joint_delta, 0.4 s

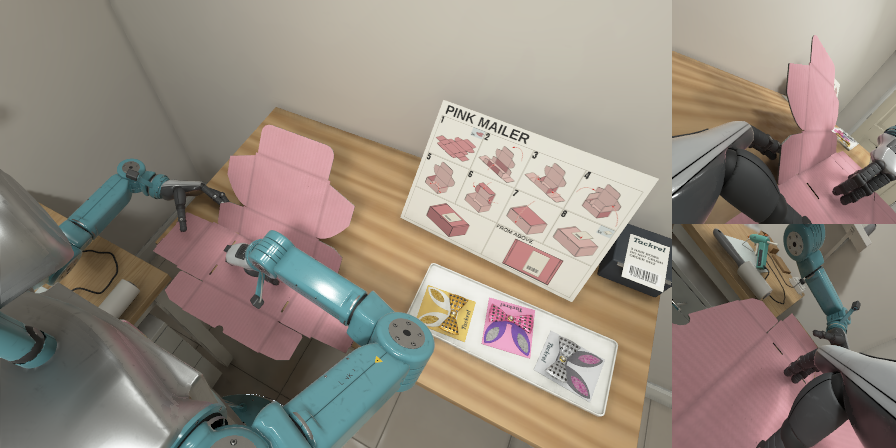R joints 71 22 -86 107 58 -52 -8, 407 54 23, 16 2 -99, 0 100 2, 96, tips 16 -12 123, 21 105 124, 4 107 125. L joints 30 34 -9 65 110 -86 -9, 469 241 38, -46 -85 -26, -89 45 10, 96, tips 15 13 123, 21 -104 125, 4 -106 125. Torso joints 262. Base. Camera 141 -369 873, 46 31 -83, 49 -87 -6

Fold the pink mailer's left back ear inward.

R500484509428629499435500t500500500i500500500m500499500 Lt500500500i500499500m500500501 B500500500
